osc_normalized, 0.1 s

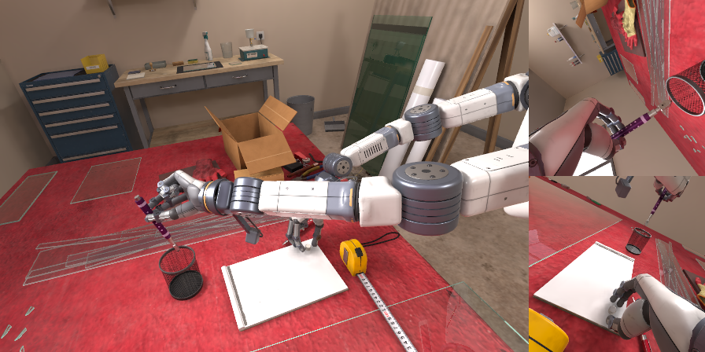R 489 237 23, -16 22 -96, 66 74 6, 22, tips 15 29 124, 24 66 125, 6 66 125, -10 41 58, -22 40 53. L 713 488 237, 69 68 -25, -70 71 1, 10, tips 14 -34 124, 23 -59 125, 6 -59 125, -10 -43 56, -22 -42 51. Camera 266 737 579, 48 -70 -53, -85 -51 -9

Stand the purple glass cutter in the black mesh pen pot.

[0.002, -0.002, 0.008, 0.000, 0.000, 0.000, 0.36, 0.000, 0.000, 0.000, 0.000, 0.000, 0.000, 0.000, 0.000, 0.000, 0.001, 0.002, 0.012, 0.001, -0.009, 0.013, 0.000, 0.000, -0.031, 0.000, 0.000, 0.000, 1.00, 0.000, 0.000, 0.000, 0.000, 0.000, 0.000, 0.000, 0.000, 0.000, 0.000, 0.000, 0.000, 0.000, 0.000, 0.000]
